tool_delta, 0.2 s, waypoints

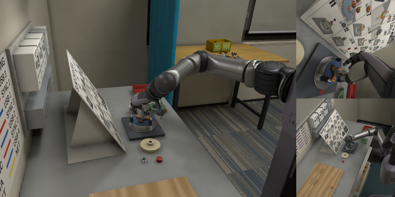R -10 465 833, 10 90 43, -97 0 24, 15, tips 13 20 104, 13 59 105, 5 37 62, -8 34 56. Base. Camera 546, 2 43 90, 100 -4 0

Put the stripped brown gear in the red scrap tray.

R507500513500500500501t500501500i500500500m501500500r500500500 B500500500
